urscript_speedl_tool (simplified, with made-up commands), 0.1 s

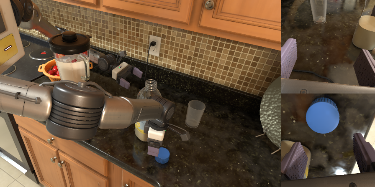R 93 595 524, 0 100 0, -27 0 -96, 76. L -2 523 865, 82 23 -53, -57 15 -81, 94. Base. Camera 1580, 4 57 82, 100 -6 0

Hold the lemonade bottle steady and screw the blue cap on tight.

right: speedl(in_tool([0.056, -0.005, 0.040, 0.00, 0.00, 0.00]), a=5)
right: rq_move(57)
left: speedl(in_tool([0.000, 0.000, 0.000, 0.00, 0.00, 0.00]), a=5)
left: rq_move(0)
set_base([0.000, 0.000, 0.00])
